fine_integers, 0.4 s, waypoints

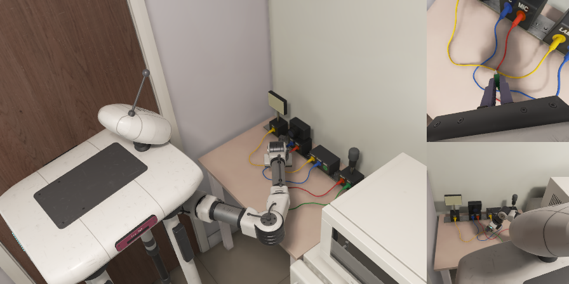R 704 -61 62, 33 29 -90, 66 -75 0, 10. Base. Camera -215 -918 1378, 43 61 -67, 73 -67 -14
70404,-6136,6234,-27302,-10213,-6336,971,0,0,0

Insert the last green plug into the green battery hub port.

73912,-13408,6975,-29819,-4035,-6985,0,-7,1,-1
